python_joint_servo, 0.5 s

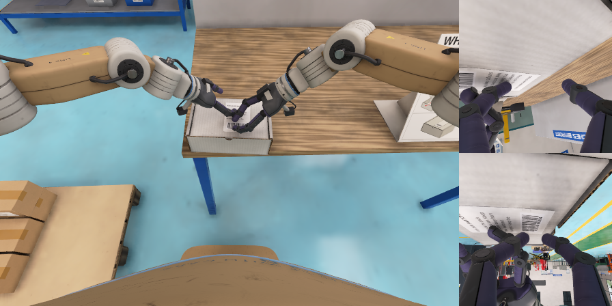R joints 83 20 -91 69 -50 25 -36, 467 -20 105, -5 71 -70, -100 -4 4, 16, tips 0 -16 146, 0 16 147. L joints 81 19 -92 79 -36 -13 -13, 556 9 102, 46 -56 -69, 85 50 16, 67, tips 0 44 145, 0 -40 145. Torso joints 483. Base. Head 0 57. Camera 91 -1 538, 54 0 -84, 0 -100 0
right.servo_j([1.451, 0.342, -1.583, 1.201, -0.876, 0.440, -0.636])
right.gripper.move(0.016)
right.move_thumb(0.000, -0.016, 0.146)
right.move_index(0.000, 0.016, 0.147)
left.servo_j([1.414, 0.324, -1.608, 1.372, -0.624, -0.220, -0.218])
left.gripper.move(0.067)
left.move_thumb(0.000, 0.044, 0.145)
left.move_index(0.000, -0.040, 0.145)
torso.move(0.483)
base.move(0.000, 0.000, 0.000)
head.move(0.001, 1.002)

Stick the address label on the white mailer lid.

right.servo_j([1.449, 0.342, -1.583, 1.204, -0.874, 0.435, -0.636])
right.gripper.move(0.015)
right.move_thumb(0.000, -0.017, 0.145)
right.move_index(0.000, 0.016, 0.146)
left.servo_j([1.409, 0.320, -1.619, 1.366, -0.620, -0.236, -0.230])
left.move_index(0.000, -0.041, 0.146)
